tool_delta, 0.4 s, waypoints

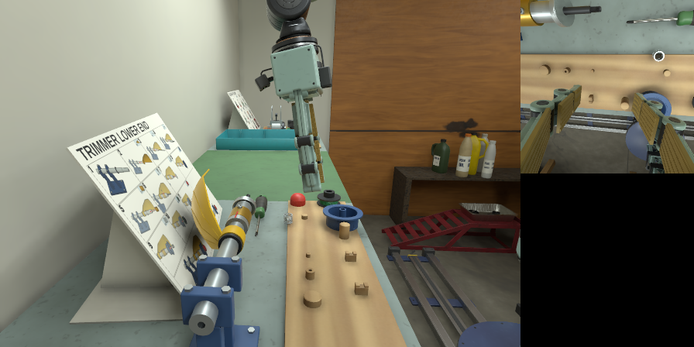R 105 194 635, 15 97 -19, 25 15 96, 89. Base. Camera 347, 0 28 96, 100 1 0

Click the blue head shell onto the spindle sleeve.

R483532504533490546507 B500500500
